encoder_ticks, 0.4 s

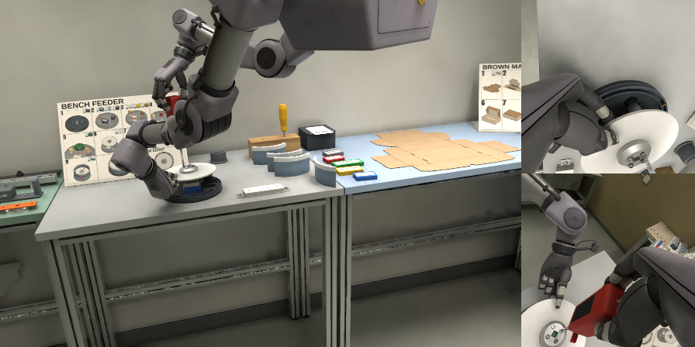R joints 50 -14 64 24 -98 -59, 638 -50 277, -1 -1 -100, 25 97 -2, 35, tips 10 19 124, 22 68 125, 5 71 125, -12 43 55, -28 40 51. L joints 33 -9 45 39 -67 97, 606 6 67, 26 -96 -12, 3 -12 99, 0, tips 15 -40 125, 21 -54 125, 5 -53 125, -12 -43 55, -28 -40 51. Torso joints 623. Base. Camera -403 731 503, 63 -70 -34, -75 -66 -6
2619,1892,2773,2324,930,1376,35,10,19,124,22,68,125,5,71,125,-12,43,55,-28,40,51,2427,1948,2562,2496,1287,3147,0,15,-40,125,21,-54,125,5,-53,125,-12,-43,55,-28,-40,51,623,0,0,2048

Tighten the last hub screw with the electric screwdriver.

2612,1891,2778,2320,931,1380,20,23,60,109,21,49,119,5,49,115,-12,42,56,-27,40,51,2421,1947,2570,2495,1283,3149,0,17,-61,116,20,-45,121,5,-41,119,-12,-43,55,-28,-40,51,623,0,0,2048
